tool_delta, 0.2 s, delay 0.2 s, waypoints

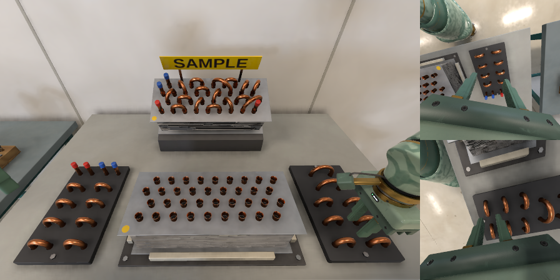R 334 420 199, 0 100 -1, -1 1 100, 26. L -380 274 212, 0 100 0, -90 0 44, 57. Base. Head 0 41. Camera 526, 0 65 76, 100 0 0

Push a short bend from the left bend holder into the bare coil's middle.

R500500527499500500500 L499481530500500535476 B500501500
